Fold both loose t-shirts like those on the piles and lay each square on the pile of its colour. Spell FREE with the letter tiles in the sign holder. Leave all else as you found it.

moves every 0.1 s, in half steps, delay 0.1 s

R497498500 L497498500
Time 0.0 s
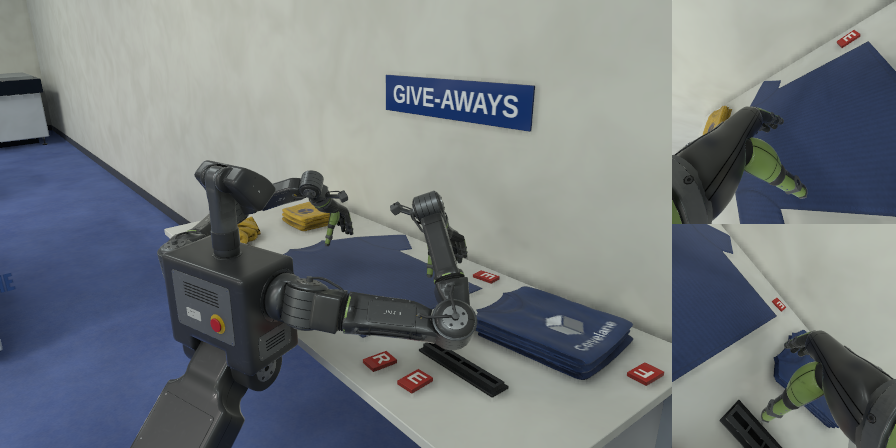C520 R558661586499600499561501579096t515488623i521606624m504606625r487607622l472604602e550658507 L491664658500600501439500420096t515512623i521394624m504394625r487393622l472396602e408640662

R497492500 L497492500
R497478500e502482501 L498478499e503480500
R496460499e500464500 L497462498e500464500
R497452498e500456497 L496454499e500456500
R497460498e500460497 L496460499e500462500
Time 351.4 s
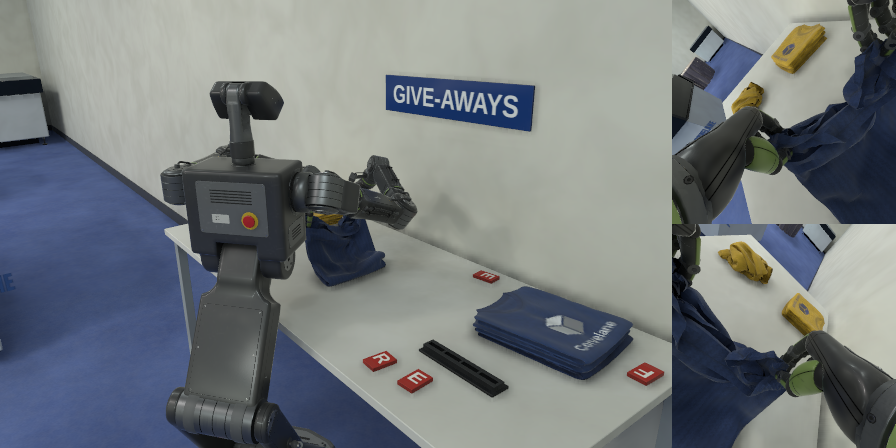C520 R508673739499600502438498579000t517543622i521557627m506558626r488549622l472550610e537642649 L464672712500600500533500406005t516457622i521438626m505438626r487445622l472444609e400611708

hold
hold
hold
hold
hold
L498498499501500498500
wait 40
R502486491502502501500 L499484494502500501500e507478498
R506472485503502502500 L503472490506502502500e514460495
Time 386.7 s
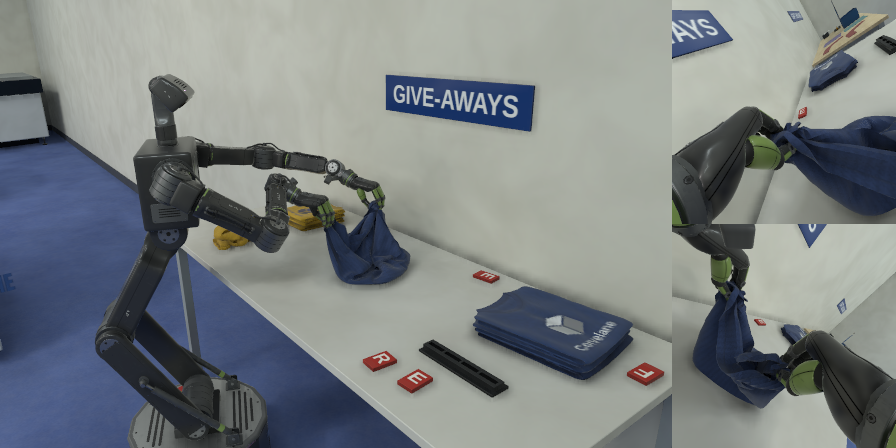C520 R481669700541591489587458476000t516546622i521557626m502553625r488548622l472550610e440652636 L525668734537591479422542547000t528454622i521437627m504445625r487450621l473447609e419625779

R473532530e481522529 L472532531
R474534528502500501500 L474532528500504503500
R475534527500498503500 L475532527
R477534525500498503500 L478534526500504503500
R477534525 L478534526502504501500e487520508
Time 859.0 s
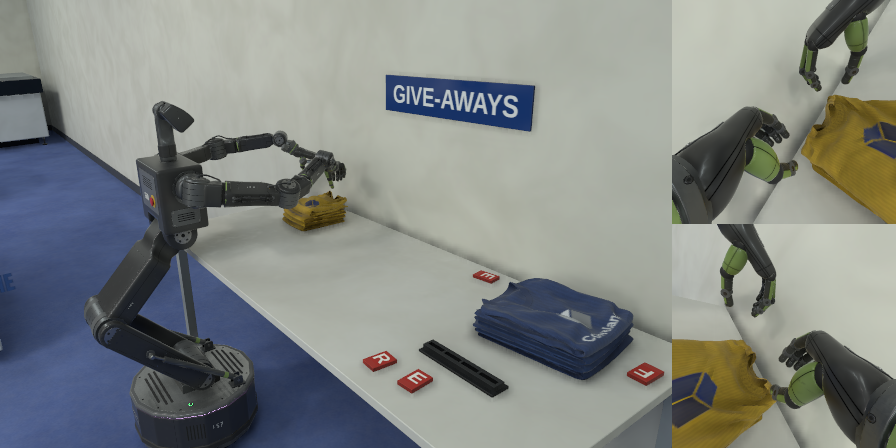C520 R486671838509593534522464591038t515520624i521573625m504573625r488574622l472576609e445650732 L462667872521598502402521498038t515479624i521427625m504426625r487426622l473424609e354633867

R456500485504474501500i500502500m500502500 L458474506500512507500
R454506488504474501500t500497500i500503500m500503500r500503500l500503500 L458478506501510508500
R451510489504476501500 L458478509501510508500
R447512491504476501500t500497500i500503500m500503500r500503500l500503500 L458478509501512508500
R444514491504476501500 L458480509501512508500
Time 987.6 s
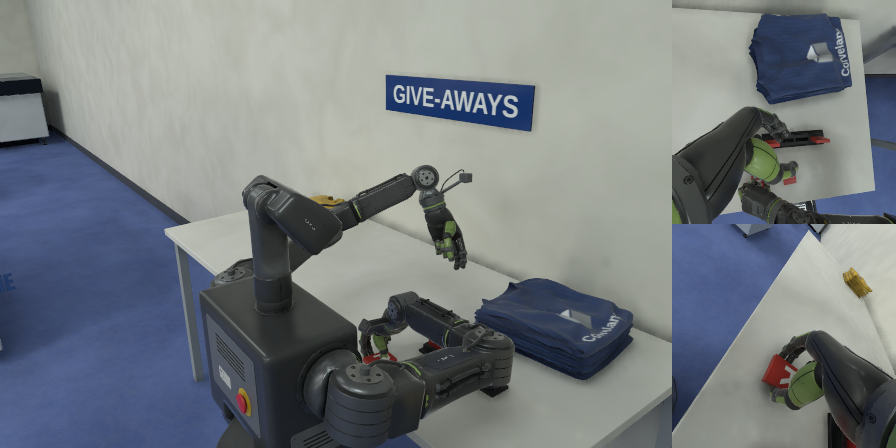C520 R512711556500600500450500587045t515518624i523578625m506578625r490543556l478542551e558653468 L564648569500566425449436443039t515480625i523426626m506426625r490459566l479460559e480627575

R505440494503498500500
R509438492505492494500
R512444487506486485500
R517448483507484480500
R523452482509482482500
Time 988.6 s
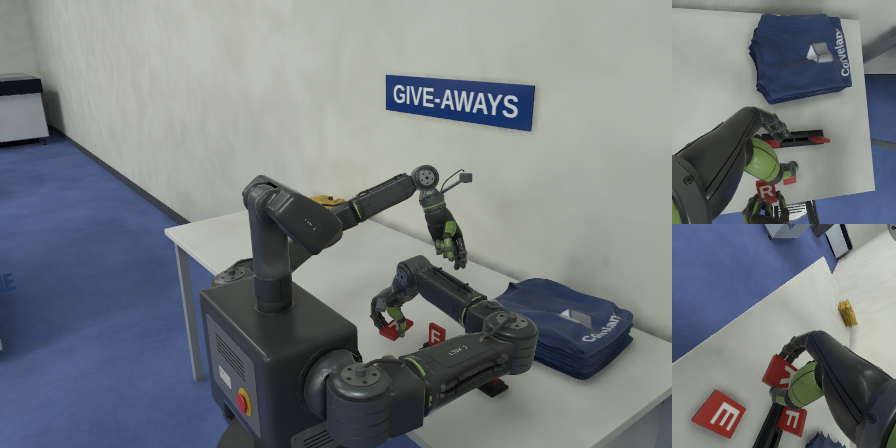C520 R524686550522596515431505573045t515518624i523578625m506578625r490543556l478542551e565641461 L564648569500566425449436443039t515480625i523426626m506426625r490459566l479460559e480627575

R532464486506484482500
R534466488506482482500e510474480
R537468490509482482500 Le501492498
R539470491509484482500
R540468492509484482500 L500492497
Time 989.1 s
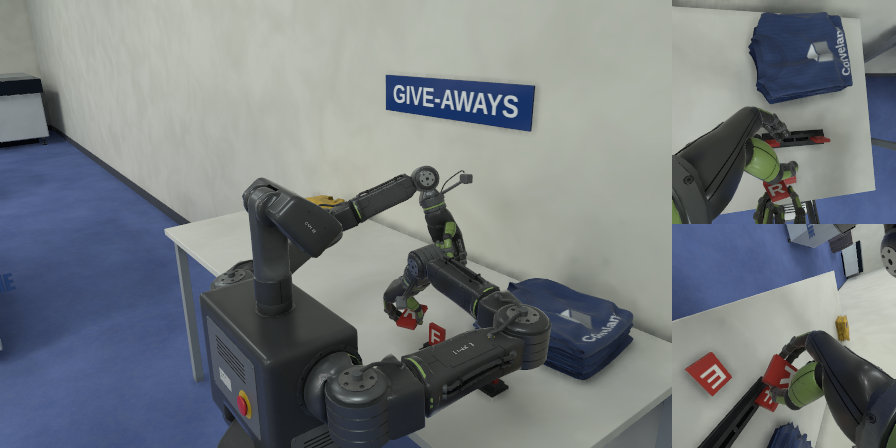C520 R534677548535590526422513561045t515518624i523578625m506578625r490543556l478542551e568634455 L564648569500566425449436443039t515480625i523426626m506426625r490459566l479460559e480627575

R540478490507482480500
R542476491509482482500
R543478492509484482500
R546478492509484482500
R550480492509484482500
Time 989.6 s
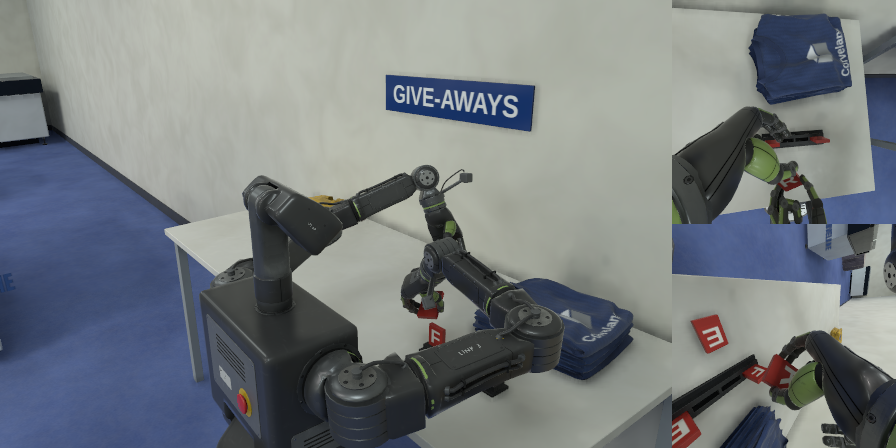C520 R546671547545581539416522550045t515518624i523578625m506578625r490543556l478542551e570632449 L564648569500566425449436443039t515480625i523426626m506426625r490459566l479460559e480626575

R553482492509482482500
R550486492507482480500
R545486493507484480500
R539488494509484482500
R529492494507484483500
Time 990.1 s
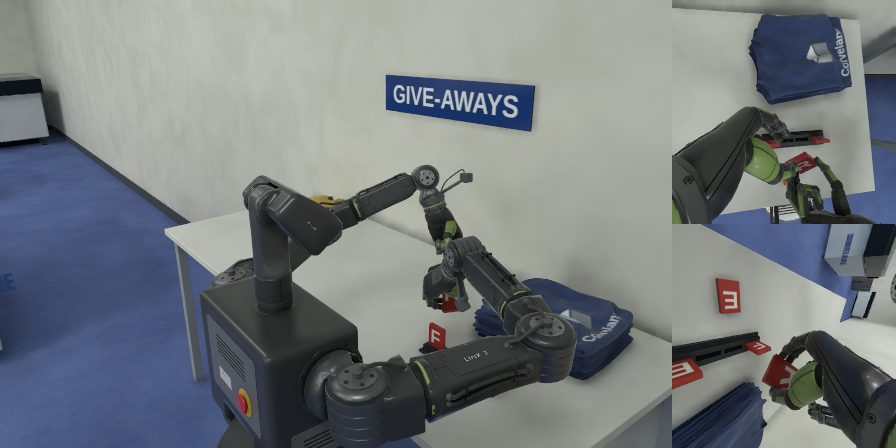C520 R559667546550569552414534538045t515518624i523578625m506578625r490543556l478542551e573632443 L564648569500566425449436443039t515480625i523426626m506426625r490459566l479460559e480626575

R515496496505490489500
hold
hold
hold
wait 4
L499508484502502501500m500501500
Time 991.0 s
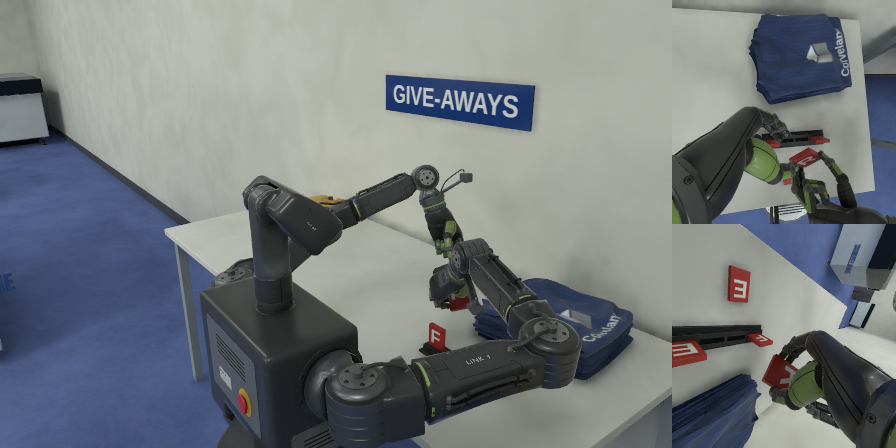C520 R562666546551564558414538533045t515518624i523578625m506578625r490543556l478542551e574633441 L564648569500566425449436443039t515480625i523426626m506426625r490459566l479460559e480626575

L497518470t500498500i500501500
R498498496 L497526463502504504500t500499500m500502500
L496528462502504504500t500499500m500501500
L497530460t501494499i500503499m500503499
L497528463t500499500i500501500m500501500
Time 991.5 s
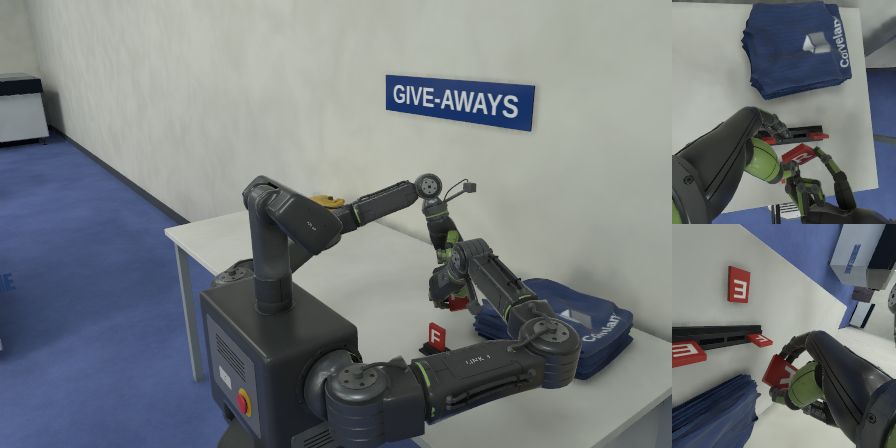C520 R562666546551564558414538533045t515518624i523578625m506578625r490543556l478542551e574633440 L564654562497567426449435443037t515479625i523427626m506428625r490459566l479460559e479629576

L496526468t501494499i500503500m500503499
L496520475t500501500i500499500m500499500
L497512483t500494499i500502499m500503499r500500499
Lt500502500i501500500m500500501r500501500
Li500500501
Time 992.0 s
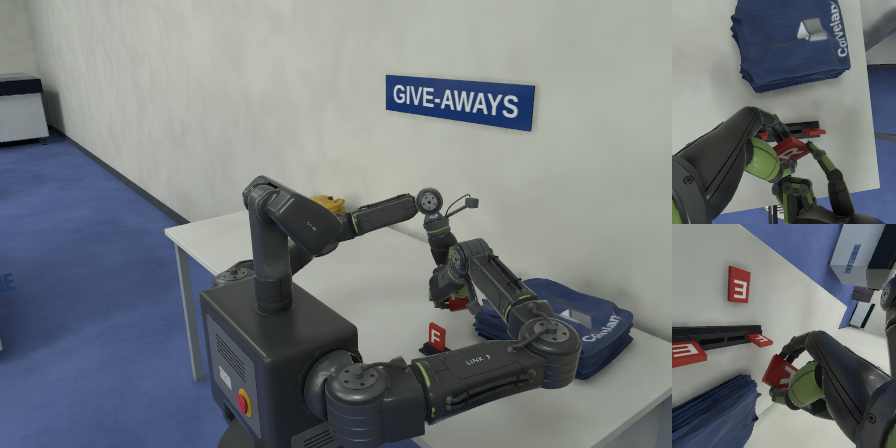C520 R562666546551564558414538533045t515518624i523578625m506578625r490543556l478542551e574633440 L563660555497567426449435443030t515474624i523429625m506430625r490459566l479460559e478633578

Lt500504501r500500501
Lt500497501i500505500m500505500
Li500506500
Lt500495500i500506500m500506500
Lt500495500i500506500m500505500
Lt500495500i500506500m500505500
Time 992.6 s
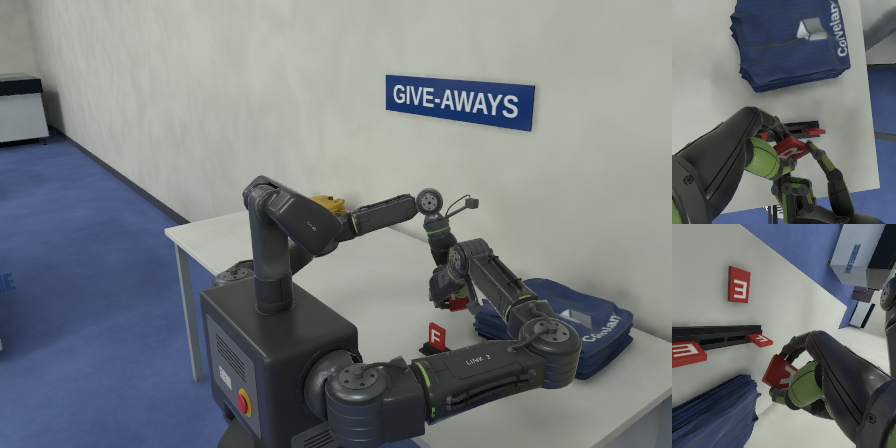C520 R562666546551564558414538533045t515518624i523578625m506578625r490543556l478542551e574633440 L563660555497567426449435443022t515472625i524435626m506435625r490460566l479460559e478633578

Lt500495500i500506500m500505500
Lt499495500i500506500m500505500
Lt499495500i500507500m500506500
Lt500495499i499504499m500503499
Lt502484494i498508496m500506496r500500498l500500498
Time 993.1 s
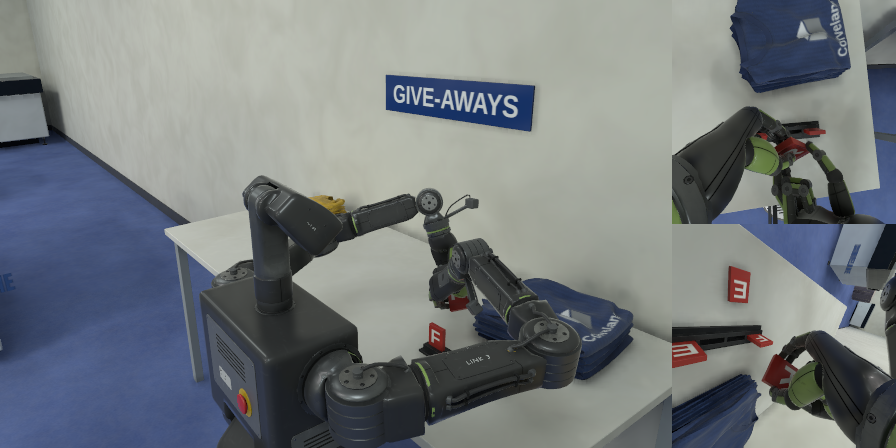C520 R562666546551564558414538533045t515518624i523578625m506578625r490543556l478542551e574633440 L563660555497567426449435443009t515467625i524443627m506442626r490460566l479460559e478633578

Lt503474489i497512494m499511494r500500497
Lt503472487i497515493m499513493r500500497l500500497
Lt503474488r500500497
Lr500500497l501499498
Lr500500497l501499498
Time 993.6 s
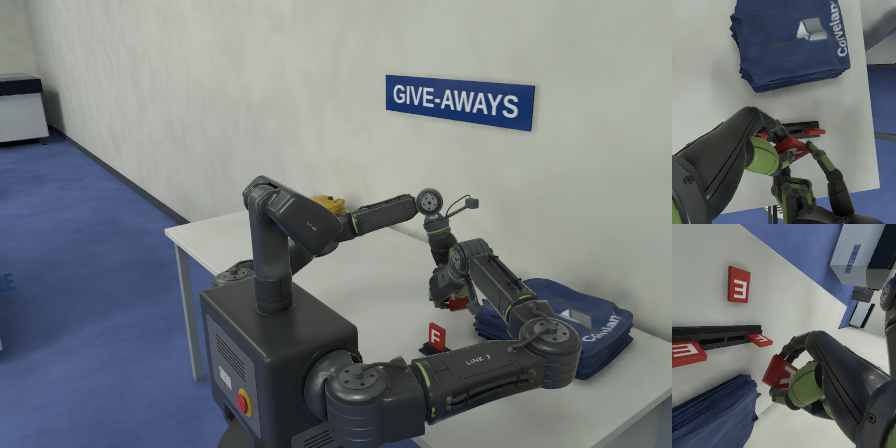C520 R562666546551564558414538533045t515518624i523578625m506578625r490543556l478542551e574633440 L563660555497567426449435443006t515464624i524443626m506443625r490460563l479460556e478633578

Lr500500497l500499498
hold
Rt501516497i500492499m500492498 Lr500499497l500500498
Rt500506500i500497500m500497500
Rt500499500i500501500m500501500 Ll500499498
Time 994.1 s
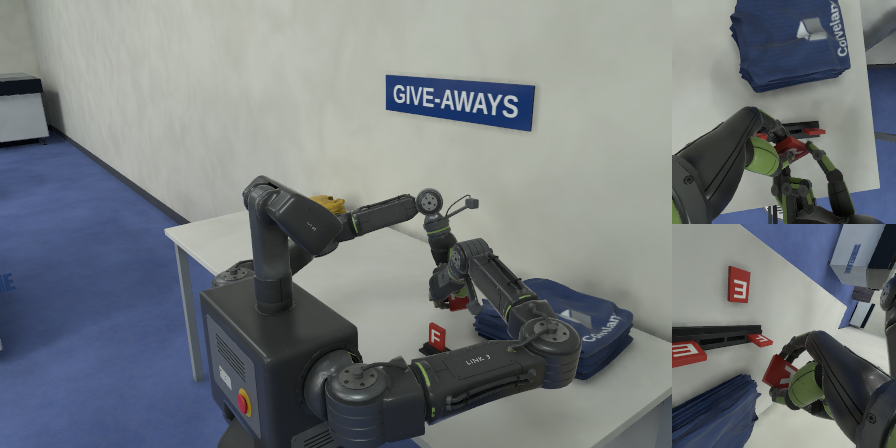C520 R562666546551564558414538533045t515518624i523578625m506578625r490543556l478542551e574633440 L563660555497567426449435443006t515464624i524443625m506443625r490459558l479459553e478633578

Rt500497500i500503500m500503500 Lr499499499
Rt500496500i500505500m500505500
Rt501490500i500509500m500509500r500498503l501498502
Rt501492500i500505500m500505500r500497504l500499503 Lr500499499
Rr500500505l500498506
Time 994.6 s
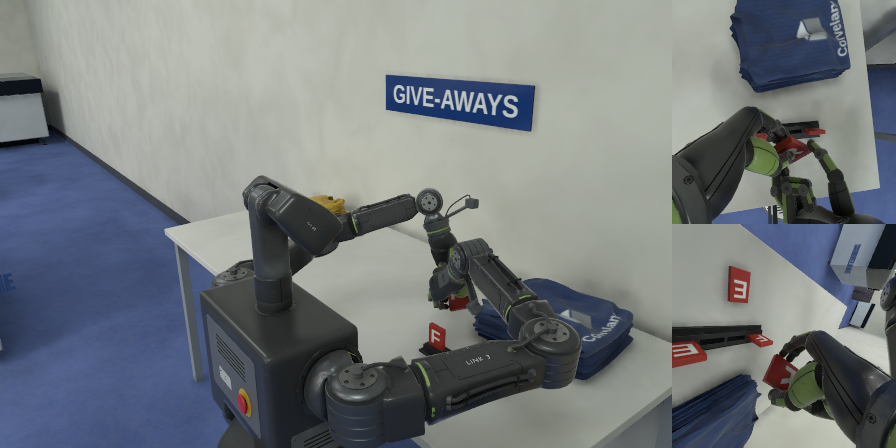C520 R562666546551564558414538533057t515512624i523584626m506584626r490542557l478541552e574633440 L563660555497567426449435443006t515464624i524443625m506443625r490458557l478458551e478633578

Rt500499500r500500503
Rr500500502l500500503
Rr500500502l501500502
Rr500500502
Rr500500502
R498494496r500500502l500500501
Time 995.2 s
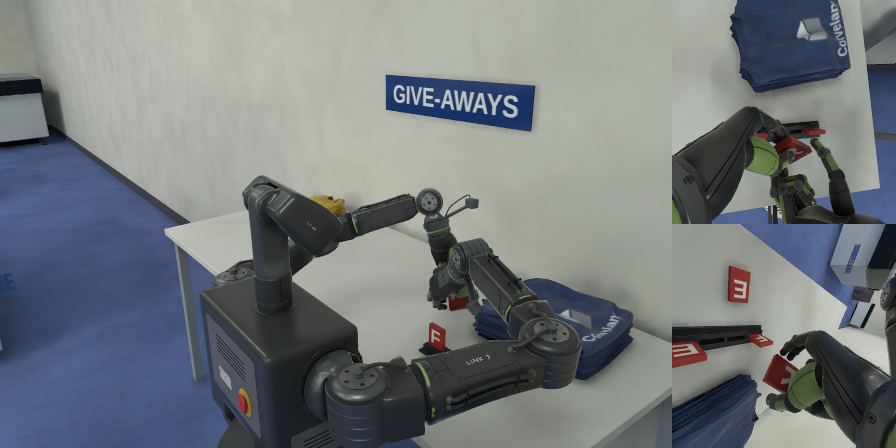C520 R562666546551564558414538533064t515507624i523587625m506586625r490541563l479539559e574633440 L563660555497567426449435443006t515464624i524443625m506443625r490458556l478458551e478633578

R488484486
R477472473t500499500i500501500m500501500r500499501
R472464467r500499501
R473466470
R483478480
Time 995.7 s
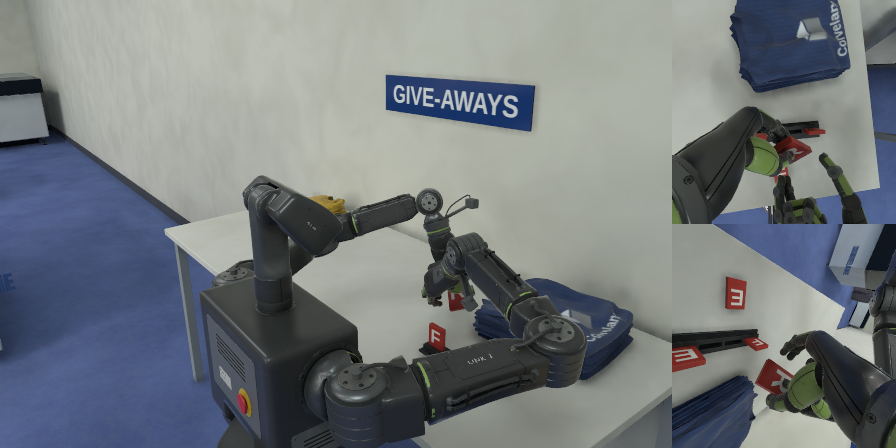C520 R558660541551564558414538534066t515507624i524587625m506587625r490540566l478539560e574631438 L563660555497567426449435443006t515464624i524443625m506443625r490458556l478458551e478633578

hold
hold
hold
R502500484497506508500 L500498497508504499500
R505502466494514515500 L501498498516508495500
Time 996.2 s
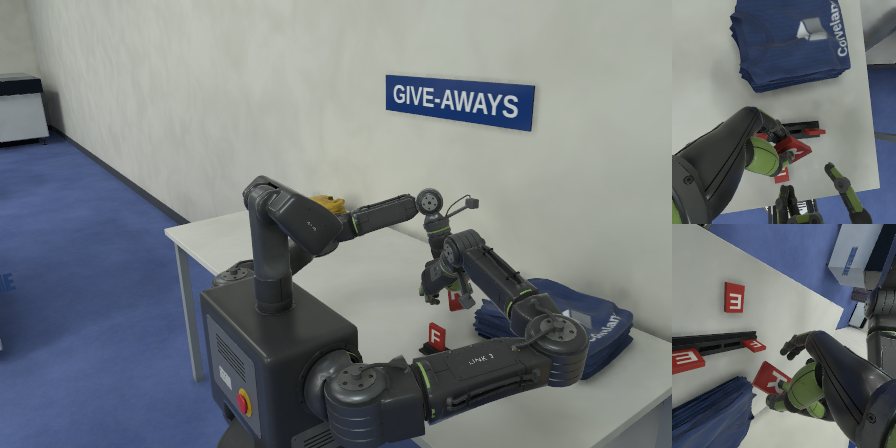C520 R557659540551564557414538534066t515506624i524587625m506587625r490540566l478539560e574629436 L563660555496568427449436443006t515464624i524443625m506443625r490458556l478458551e478633578

R509506454491518518500e506498468 L504498498519508494500
R511508448491518518500 L503500500519508494500
R511508444491518518500 L503500500519508494500
R514510441491518518500 L503502500519508494500
R513510442493518520500 L501502498518508496500
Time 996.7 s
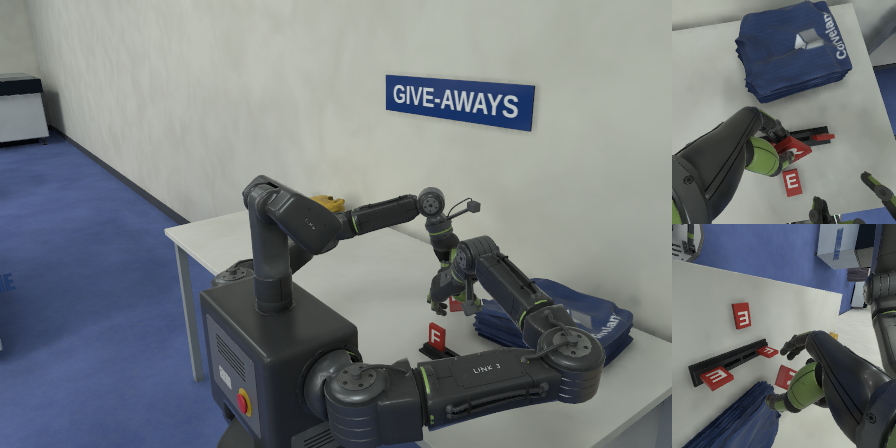C520 R559662526547577544415526546066t515506624i524587625m506587625r490540566l478539560e576630427 L564661556495580440441449437006t515464624i524443625m506443625r490458556l478458551e478631577

R513510442493518520500 L500502497518508496500
R511510444491518518500 L498502496519508494500
R511510448491518518500 L497504498519508494500
R510510450491518518500e498502456 L495506496519508494500
R511508448491518518500 L495506496519508494500
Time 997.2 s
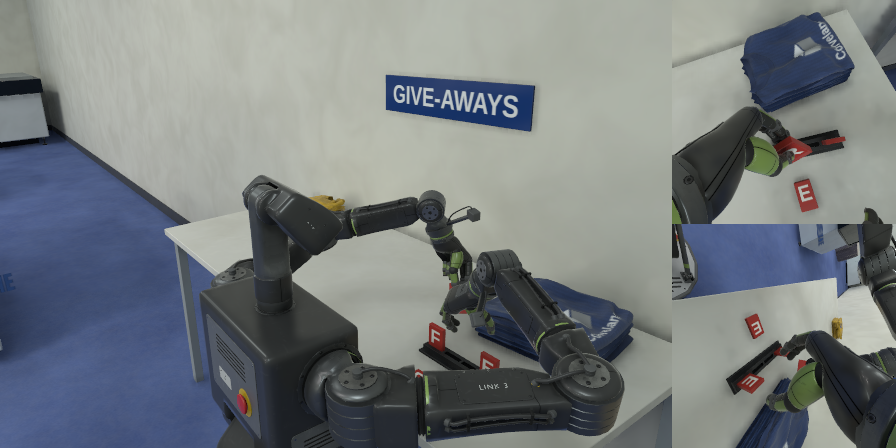C520 R563665511539587531420515558066t515506624i524587625m506587625r490540566l478539560e577633414 L564663557495589455434463434006t515464624i524443625m506443625r490458556l478458551e478630577

R512508449493518517500 L495508496518508496500
R512508449493518517500 L495508496518508496500
R512510449491518518500 L495510496519508494500
R512510449491518518500 L495510496519508494500
R512510447491518518500 L494516495518508496500
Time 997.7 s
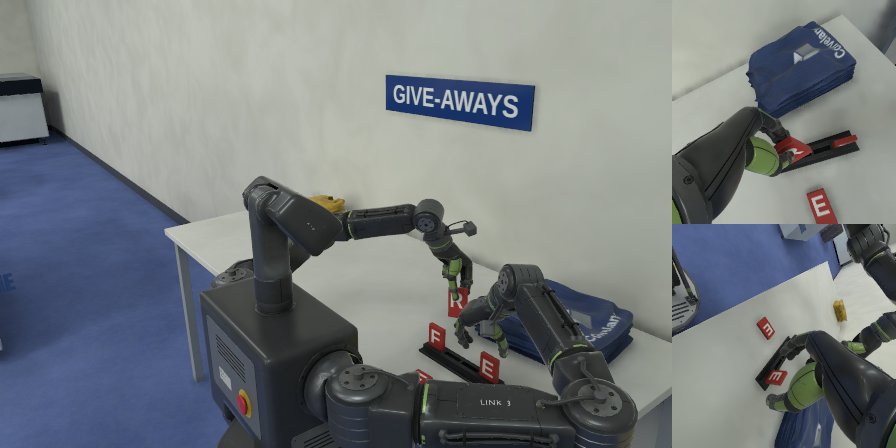C520 R566669497528594518429507570066t515506624i524587625m506587625r490540566l478539560e575635401 L564666556496596472428478434006t515464624i524443625m506443625r490458556l478458551e476630578

R513510442491518518500 L494518495518508496500t504475489r500499500
R514512441491518518500 L494524495519508494500
R514512441491518518500e482504450 L494528495519508494500
R513510442491516518500e482502454 L492530497518508496500
R512510447491516518500e482504460 L492526497518508496500
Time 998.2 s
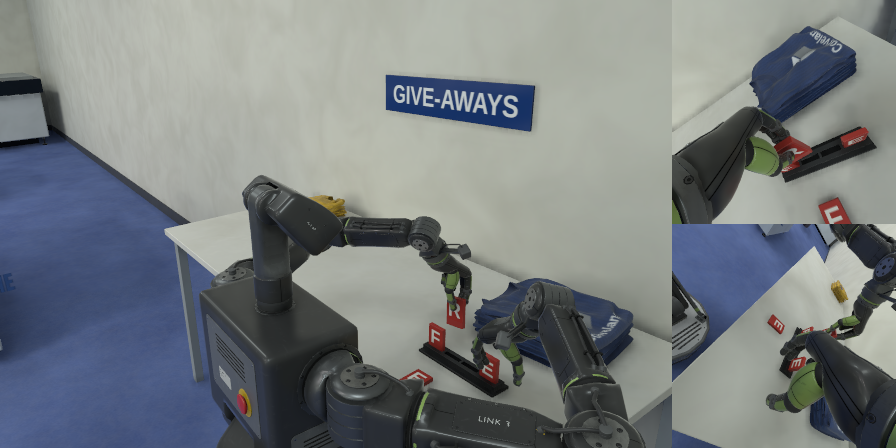C520 R569672481513599507442502581066t515506624i524587625m506587625r490540566l478539560e571637388 L563673556499599490422493437006t515464624i524443625m506443625r490457556l478458551e475631579

R510510455491518518500 L492524497518508496500
R508506466493518517500 L495516496516508495500
R503502482 L497508498511506495500
R501498496498504503500
hold
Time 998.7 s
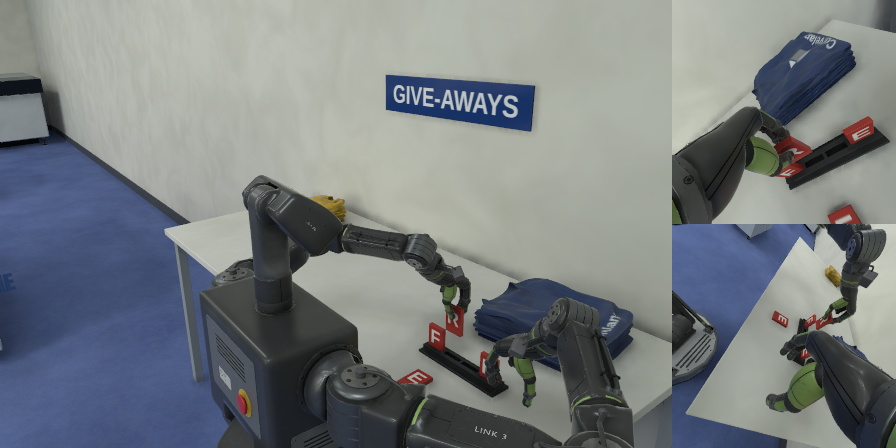C520 R571674471500600501452499588066t515506624i524587625m506587625r490540566l478539560e567638380 L562678556502600503418504442006t515464624i524443625m506443625r490457556l478458551e475633580

R496498502
hold
R497498500
L496498502
R498498503
hold
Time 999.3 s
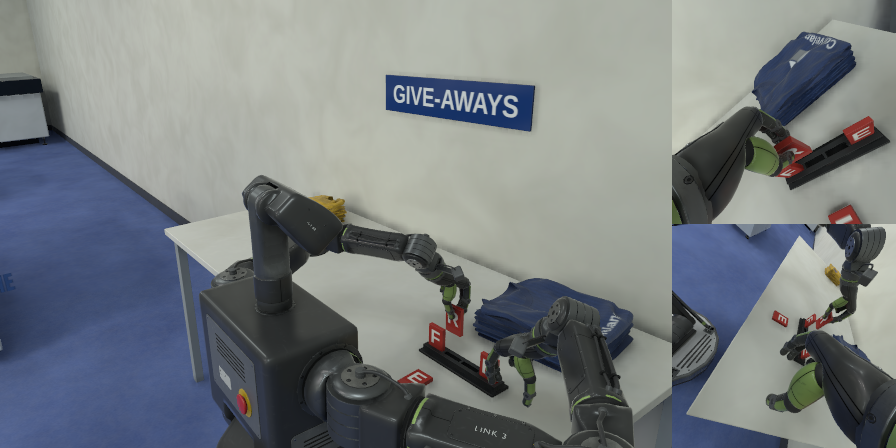C520 R571674471500600500453500588066t515506624i524587625m506587625r490540566l478539560e568638380 L562678556502600503418504442006t515464624i524443625m506443625r490457556l478458551e474633580

hold
hold
L497510500500500503500
L500524500499502504500e508506496
L500530500499502504500e508506496
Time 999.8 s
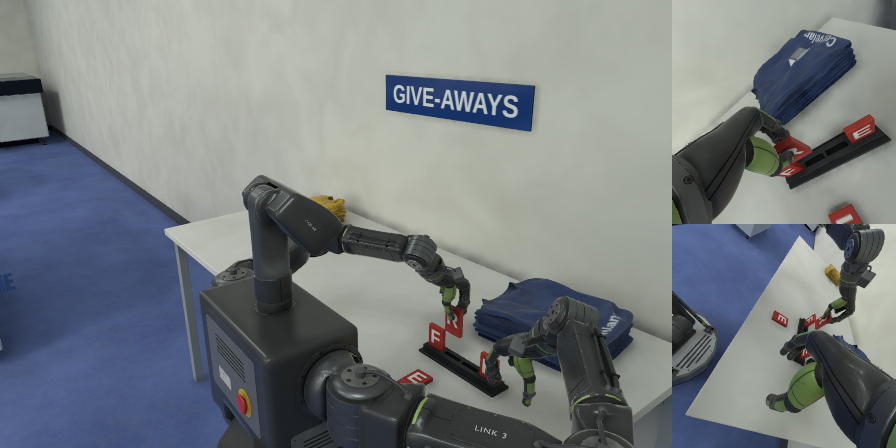C520 R571674472500600500453500588066t515506624i524587625m506587625r490540566l478539560e568638380 L562680556501600503418502442006t515464624i524443625m506443625r490457556l478458551e474634580

L500530500499502504500
L498530499
L497534500
L497534500
L497534500
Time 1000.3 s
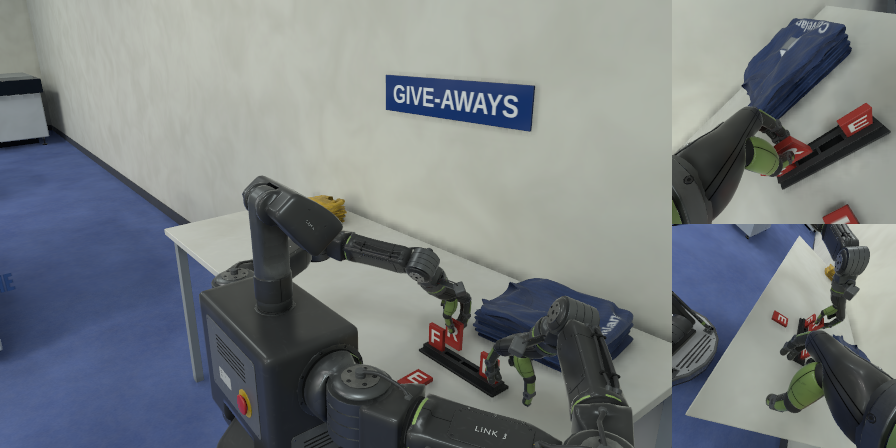C520 R571674472500600500453500588066t515506624i524587625m506587625r490540566l478539560e568638380 L562689556498600503417500444006t515464624i524443625m506443625r490457556l478458551e476637579

L497522500
L497512500
L497506500
L497506500
L497504500
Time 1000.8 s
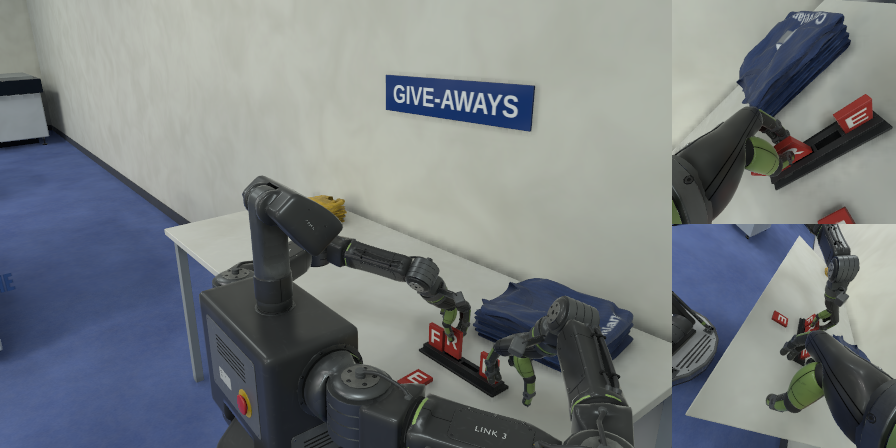C520 R571674472500600500453500588066t515506624i524587625m506587625r490540566l478539560e568638380 L562694556498600503418500443006t515464624i524443625m506443625r490457556l478458551e476640579

hold
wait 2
L497500500
hold
L497502500
L497502500
